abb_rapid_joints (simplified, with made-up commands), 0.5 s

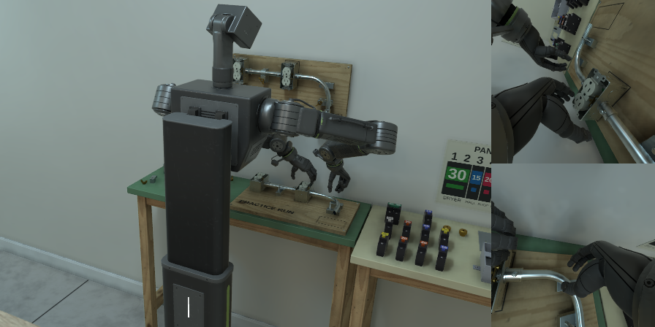R joints 70 62 -101 110 40 -65 102, 478 -290 962, -10 16 -98, 81 -55 -18, 28, tips 12 19 104, 20 59 105, 5 59 105, -8 34 55, -18 33 50. L joints 61 6 -89 77 49 -40 -17, 509 -149 966, 40 1 -92, -2 100 0, 68, tips 12 1 104, 18 -80 105, 3 -79 105, -11 -80 102, -23 -79 90. Torso joints 883. Base. Camera -1196 -639 1717, 85 38 -36, 41 -91 3
T_ROB_R: MoveAbsJ [69.8,61.9,-101.4,109.9,39.9,-64.6,102.0], v10, fine, tool0;
T_ROB_R: g_MoveTo 27.8;
T_ROB_R: Set_thumb [12.3,19.0,104.2];
T_ROB_R: Set_index [19.9,59.5,105.2];
T_ROB_R: Set_middle [4.8,59.4,105.0];
T_ROB_R: Set_ring [-8.1,33.7,55.2];
T_ROB_R: Set_little [-18.0,32.7,49.7];
T_ROB_L: MoveAbsJ [60.6,6.3,-89.4,77.5,49.0,-39.8,-17.1], v10, fine, tool0;
T_ROB_L: g_MoveTo 68.0;
T_ROB_L: Set_thumb [12.3,1.1,104.3];
T_ROB_L: Set_index [17.8,-80.0,105.4];
T_ROB_L: Set_middle [3.2,-79.1,105.5];
T_ROB_L: Set_ring [-10.6,-80.1,102.2];
T_ROB_L: Set_little [-22.6,-79.0,89.9];
Set_torso [883.3];
Set_base [0.0,0.0,0.0];

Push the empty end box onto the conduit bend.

T_ROB_R: MoveAbsJ [73.2,64.4,-99.1,113.8,44.1,-68.5,99.1], v80, fine, tool0;
T_ROB_R: Set_thumb [12.4,18.7,104.6];
T_ROB_R: Set_middle [4.4,59.1,104.9];
T_ROB_R: Set_ring [-8.1,33.9,55.3];
T_ROB_R: Set_little [-17.9,32.9,49.8];
T_ROB_L: MoveAbsJ [57.9,18.1,-81.8,92.8,41.4,-53.6,6.9], v150, fine, tool0;
T_ROB_L: g_MoveTo 67.9;
T_ROB_L: Set_thumb [12.4,1.2,104.4];
T_ROB_L: Set_index [17.9,-79.3,105.5];
T_ROB_L: Set_middle [3.2,-79.3,105.5];
T_ROB_L: Set_ring [-10.6,-80.1,101.8];
T_ROB_L: Set_little [-22.5,-79.0,89.9];
Set_base [0.0,0.2,0.0];
